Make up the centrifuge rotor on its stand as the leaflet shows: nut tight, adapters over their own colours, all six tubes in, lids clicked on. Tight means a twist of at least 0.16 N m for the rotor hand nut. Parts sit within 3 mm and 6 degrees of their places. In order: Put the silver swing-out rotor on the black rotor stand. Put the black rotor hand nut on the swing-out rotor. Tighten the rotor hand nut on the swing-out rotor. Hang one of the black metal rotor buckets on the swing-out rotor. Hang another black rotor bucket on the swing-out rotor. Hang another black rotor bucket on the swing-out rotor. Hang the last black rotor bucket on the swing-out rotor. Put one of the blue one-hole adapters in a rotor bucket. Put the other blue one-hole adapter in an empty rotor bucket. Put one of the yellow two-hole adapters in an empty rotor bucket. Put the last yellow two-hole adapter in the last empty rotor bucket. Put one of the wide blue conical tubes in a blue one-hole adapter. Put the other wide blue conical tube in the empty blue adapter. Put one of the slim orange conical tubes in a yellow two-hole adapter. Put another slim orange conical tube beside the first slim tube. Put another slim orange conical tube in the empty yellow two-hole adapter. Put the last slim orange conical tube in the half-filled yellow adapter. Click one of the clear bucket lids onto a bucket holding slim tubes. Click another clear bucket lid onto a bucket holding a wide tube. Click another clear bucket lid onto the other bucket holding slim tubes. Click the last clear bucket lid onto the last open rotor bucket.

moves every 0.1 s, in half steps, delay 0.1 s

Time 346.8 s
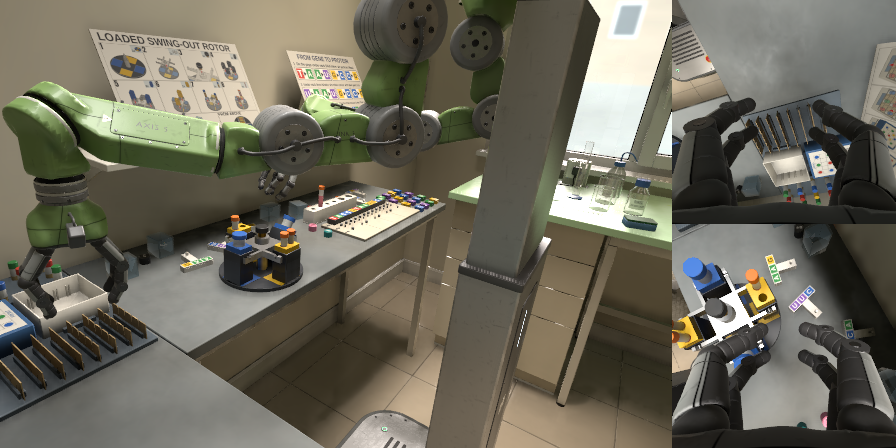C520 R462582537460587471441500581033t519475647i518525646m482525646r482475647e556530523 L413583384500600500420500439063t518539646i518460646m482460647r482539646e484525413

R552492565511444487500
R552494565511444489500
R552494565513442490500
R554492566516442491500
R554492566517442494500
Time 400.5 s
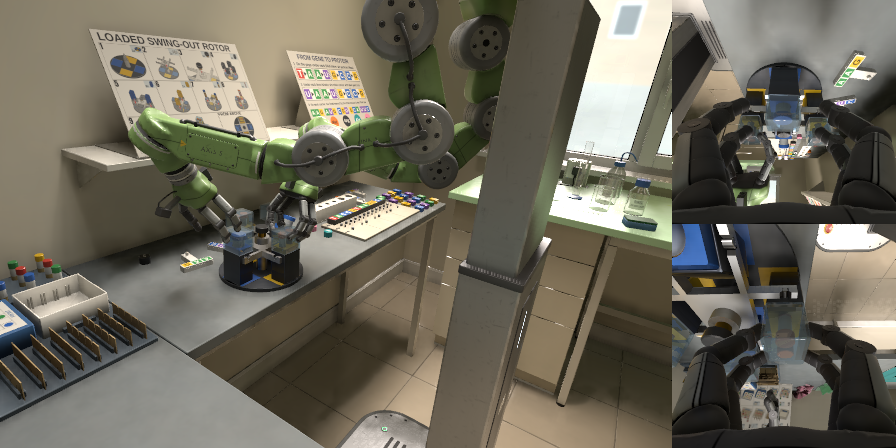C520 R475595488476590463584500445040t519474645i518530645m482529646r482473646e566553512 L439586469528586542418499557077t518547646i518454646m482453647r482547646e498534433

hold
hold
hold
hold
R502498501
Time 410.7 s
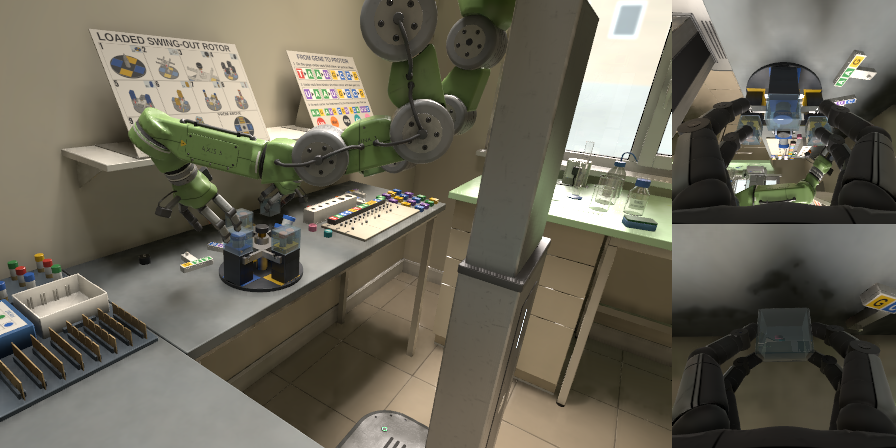C520 R451610595444577531452500412052t519467646i518535646m482535646r482466646e549551533 L439586469528586542418499557077t518547646i518454646m482453647r482547646e498534433

R527450414499454502500i500466489
R527456410499450502500
R525460413500448500500
R524464417500448500500
R523464419498448499500t500523493i500465488
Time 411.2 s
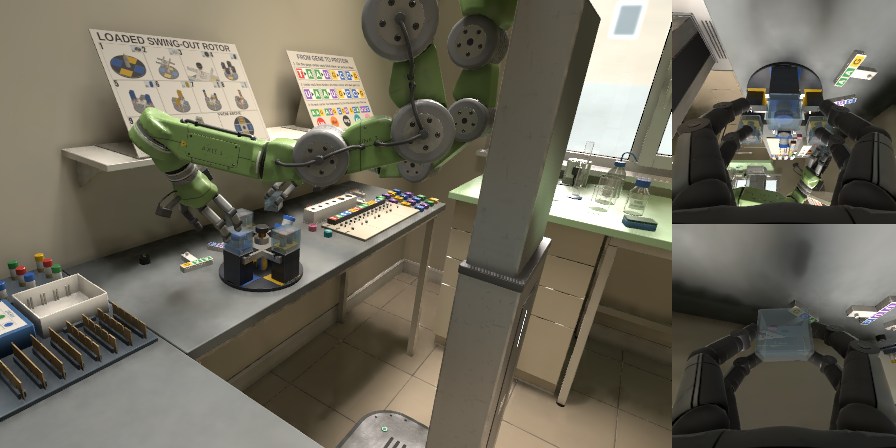C520 R457598571436577504494501400052t518466646i518535646m482535646r482467646e561554525 L439586469528586542418499557077t518547646i518454646m482453647r482547646e498534433

R522464421498448499500
R522462421497448501500
R522464421497448501500
R521464418500448500500
R522462416500448500500
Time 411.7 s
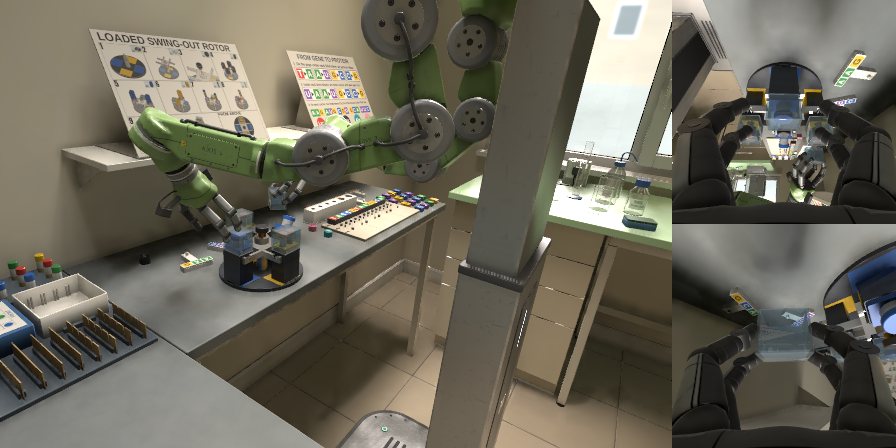C520 R463589549441577475540501408052t518466646i518535646m482535646r482466646e563552523 L439586469528586542418499557077t518547646i518454646m482453647r482547646e498534433

R523464414498448499500
R522462410498448499500
R526462407498450499500
R524468411498458499500
R522478423498466499500
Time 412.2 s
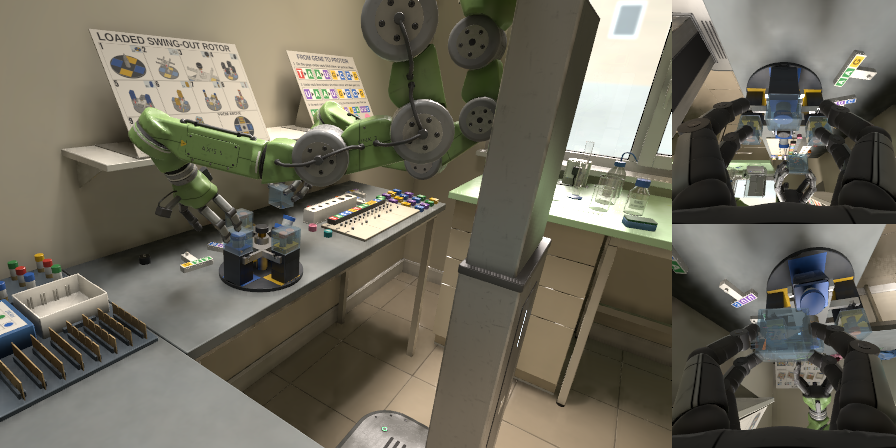C520 R469579525457577452575501434052t518466646i518535646m482535646r482466646e562549521 L439586469528586542418499557077t518547646i518454646m482453647r482547646e498534433

R514494448498476499500
R508508473498484499500
R504510491
R503504497
hold
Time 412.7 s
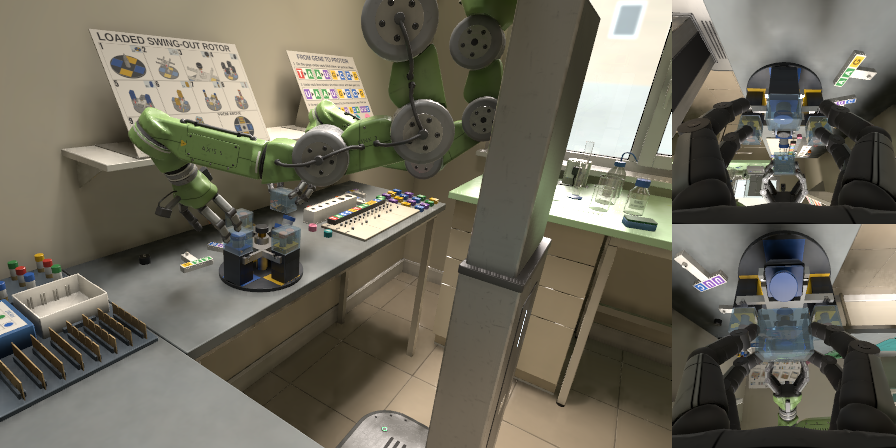C520 R471580518464577447583500444052t518466646i518535646m482535646r482466646e562549520 L439586469528586542418499557077t518547646i518454646m482453647r482547646e498534433

hold
hold
hold
hold
R509500510
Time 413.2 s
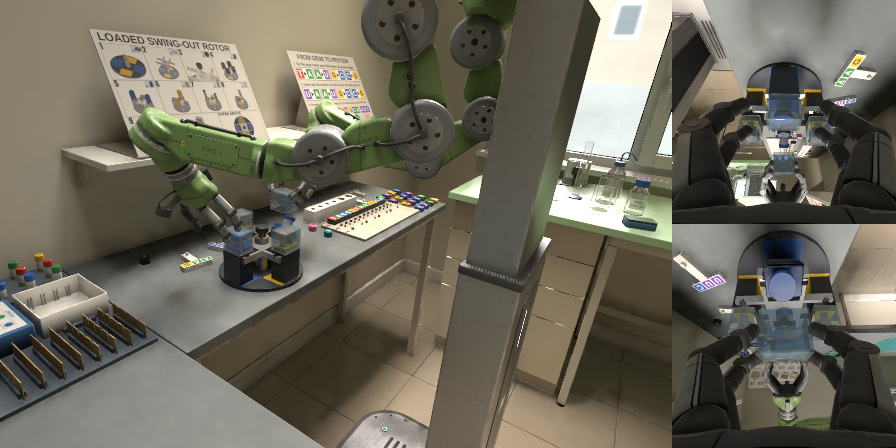C520 R471580517464577447583500444052t518466646i518535646m482535646r482466646e562549520 L439586469528586542418499557077t518547646i518454646m482453647r482547646e498534433

R517500524
R529500541
R539502554
R543512555
R537522549
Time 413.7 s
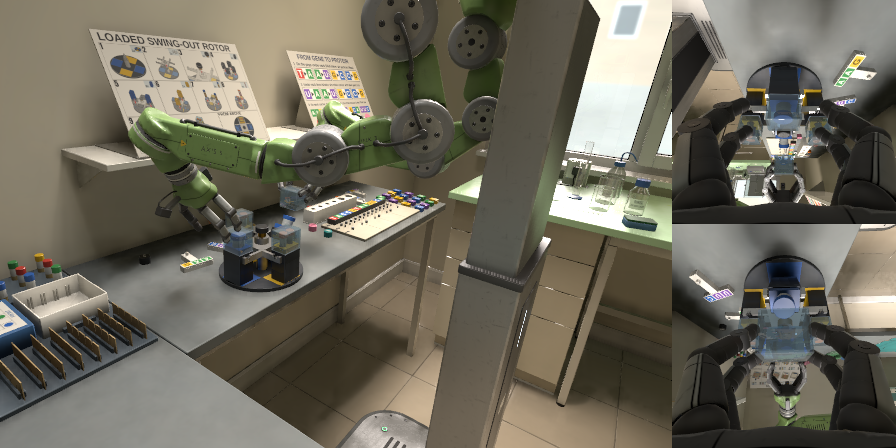C520 R479581529464576447583500444052t518466646i518535646m482535646r482466646e565549521 L439586469528586542418499557077t518547646i518454646m482453647r482547646e498534433

R521532528
R509540510
R502536501
R501524498
R503512499
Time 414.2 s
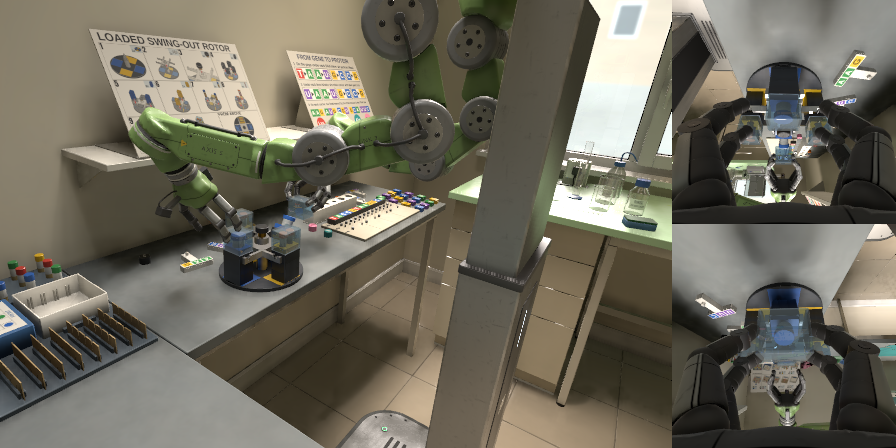C520 R481590532464576446583499444052t518466646i518535646m482535646r482466646e566551522 L439586469528586542418499557077t518547646i518454646m482453647r482547646e498534433

hold
hold
hold
R499498497
R497498492
R495498490
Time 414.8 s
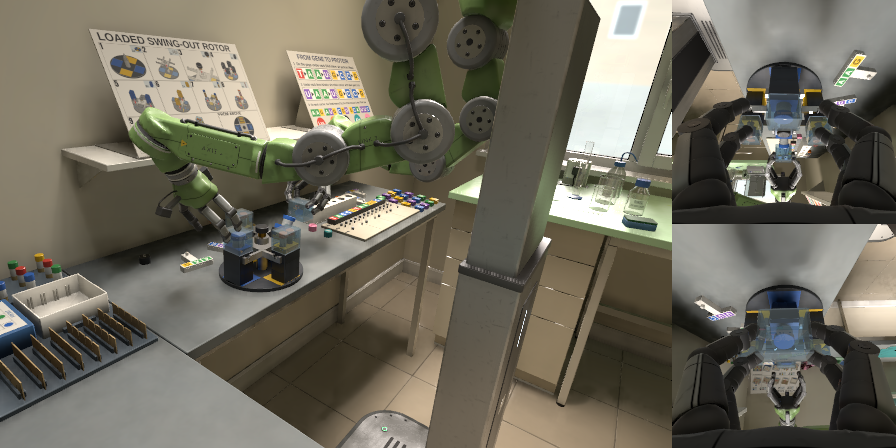C520 R481591532464576447583500444052t518466646i518535646m482535646r482466646e566552521 L439586469528586542418499557077t518547646i518454646m482453647r482547646e498534433

R495498490
R497498490
R497498490
R495500490
R495500490
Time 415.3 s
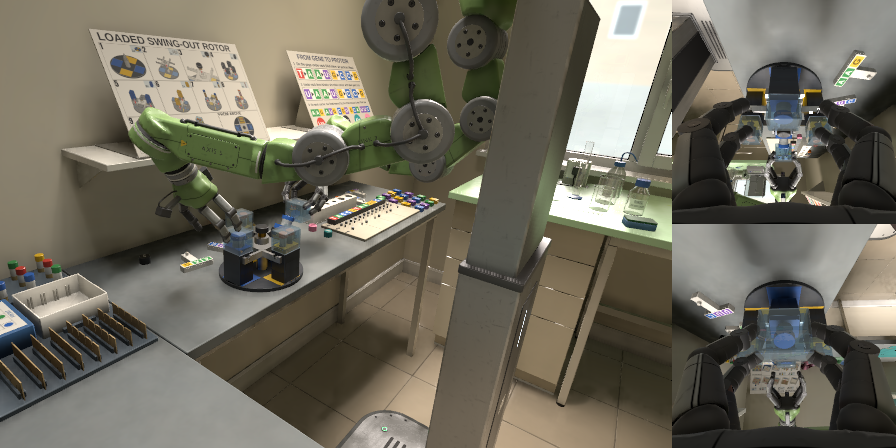C520 R479590529464577447583500444052t518466646i518535646m482535646r482466646e566552521 L439586469528586542418499557077t518547646i518454646m482453647r482547646e498534433

R494498487t500524493i499465489m499465489r499533489
R492498486
R494500489i499465489m499465489r499534489
R495500490
R495498490
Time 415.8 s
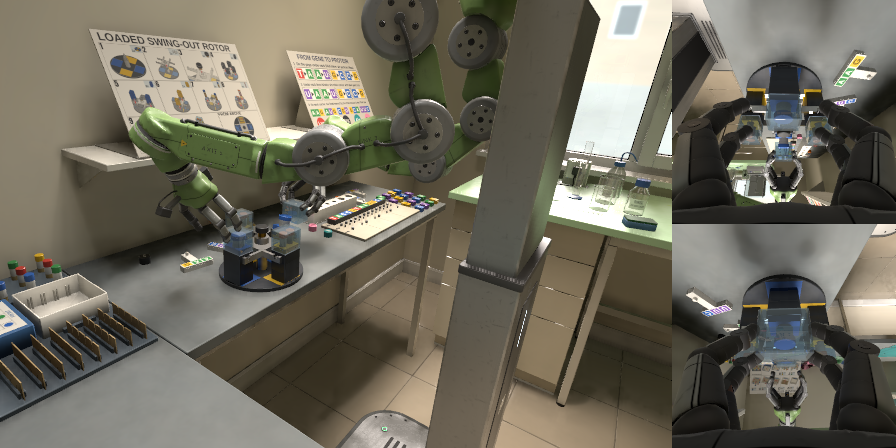C520 R477591527464577447583499444052t518466646i518535646m482535646r482466646e565552521 L439586469528586542418499557077t518547646i518454646m482453647r482547646e498534433

hold
R501498498
hold
hold
hold
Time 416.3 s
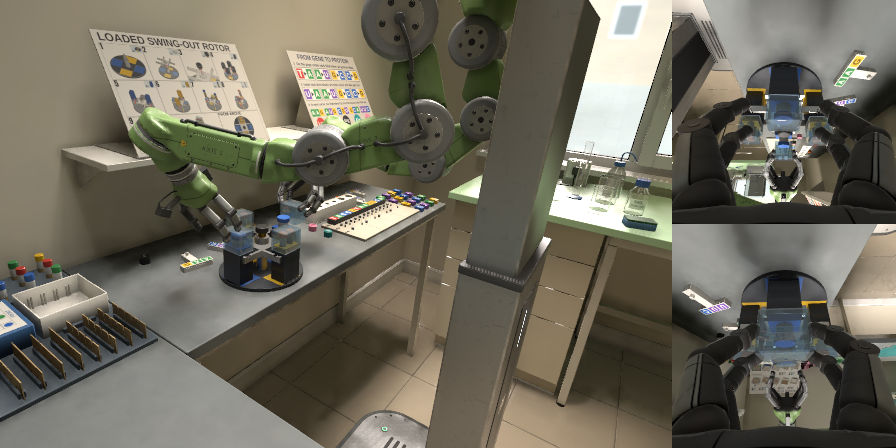C520 R477591526464577447583500444052t518466646i518535646m482535646r482466646e565552520 L439586469528586542418499557077t518547646i518454646m482453647r482547646e498534433

Ri499465489m499465489r499533489
hold
hold
hold
hold
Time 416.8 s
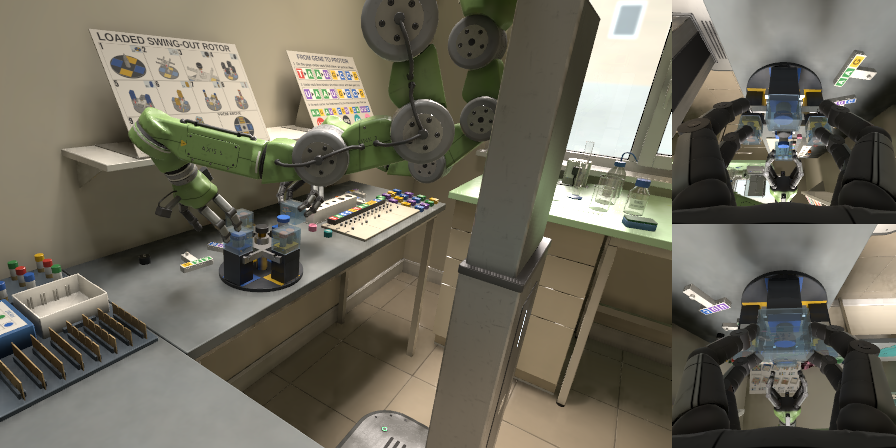C520 R477591526464577447583500444052t518466646i518535646m482535646r482466646e565552520 L439586469528586542418499557077t518547646i518454646m482453647r482547646e498534433

hold
hold
Ri499465489m499465489r499533489
R504494501i499465489m499465489r499533489
R507482505i499465489m499465489r499533489
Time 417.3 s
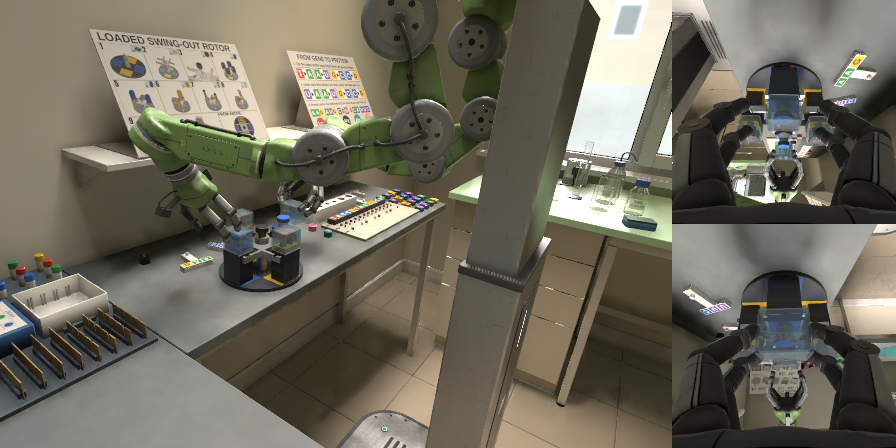C520 R477590526464577447583500444052t518466646i518535646m482535646r482466646e565552520 L439586469528586542418499557077t518547646i518454646m482453647r482547646e498534433

R507468505i499465489m499465489r499533489
R501452496i499465489m499465489r499533489
R491446484i499465489m499465489r499533489
R479466466i499465489m499465489r499533489e486500499 Le498498499
R474488458499498502500i499465489m499465489r499533489
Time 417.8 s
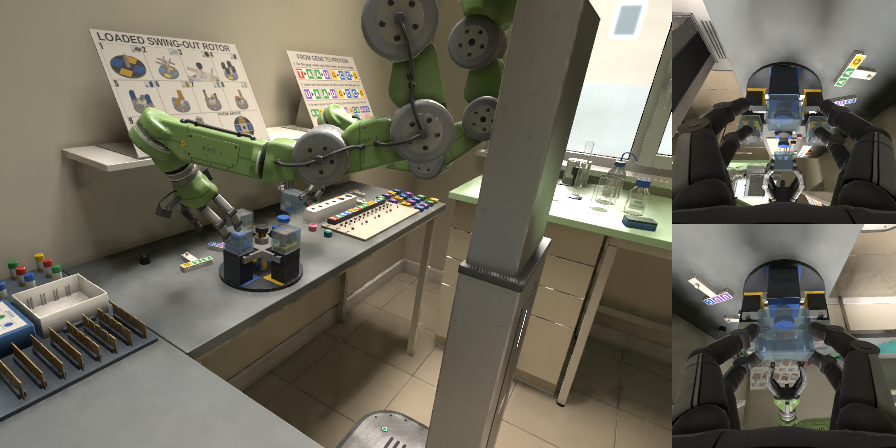C520 R476580524464577447583500444052t518466646i518535646m482535646r482466646e564550521 L439586469528586542418499557077t518547646i518454646m482453647r482547646e498534433

R478498463i499465489m499465489r499533489
R487498478i499465489m499465489r499533489
R498498489i499465489m499465489r499533489
R501498496i499465489m499465489r499533489
Ri499465489m499465489r499533489
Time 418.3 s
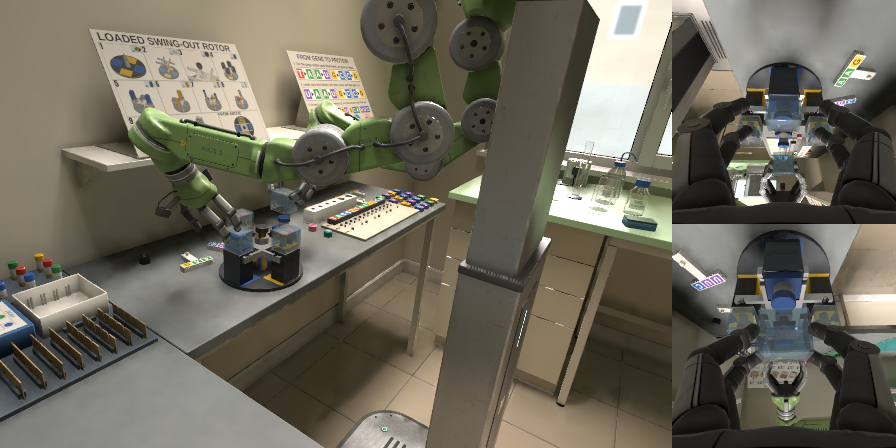C520 R471580517464576446583500444052t518466646i518535646m482535646r482466646e562550520 L439586469528586542418499557077t518547646i518454646m482453647r482547646e498534433

Ri499465489m499465489r499533489
Ri499465489m499465489r499533489
Ri499465489m499465489r499533489
Ri498465489m498465489r498533489
Ri498465489m498465489r498533489
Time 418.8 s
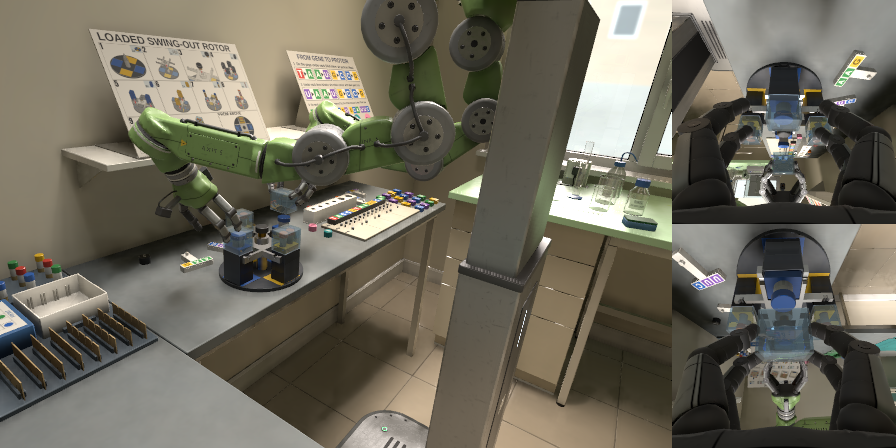C520 R471580517464576446583500444052t518466646i518535646m482535646r482466646e562550520 L439586469528586542418499557077t518547646i518454646m482453647r482547646e498534433

Ri498465489m498465489r498533489
Ri498465489m498465489r498533489
R504502501i498465489m498465489r498533489e503488499
R506512502500502500500i498465489m498465489r498533489e504490500
R505526504498502499500i498465489m498465489r498533489e505504498 Le498496499
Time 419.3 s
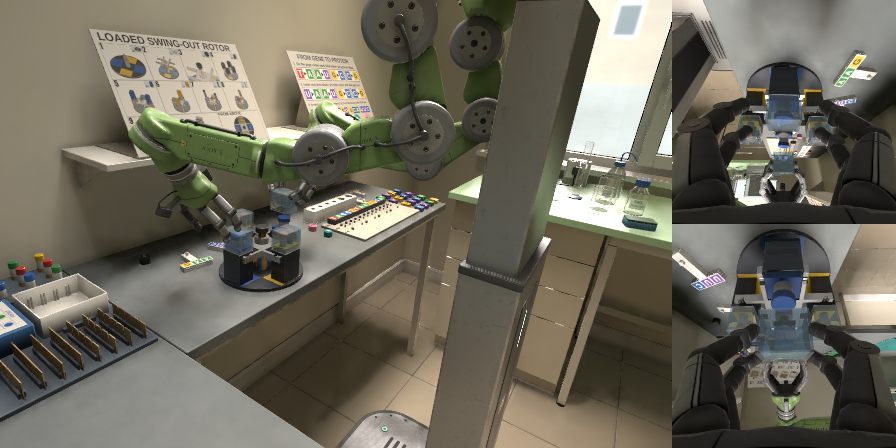C520 R471580517464576446583500444052t518466646i518535646m482535646r482466646e563549520 L439586469528586542418499557077t518547646i518454646m482453647r482547646e498533433

R504542501i498465489m498465489r498533489
R502542501i498465489m498465489r498533489
R502534501i498465489m498465489r498533489
R504522501i498465489m498465489r498533489
R503510499i498465489m498465489r498533489
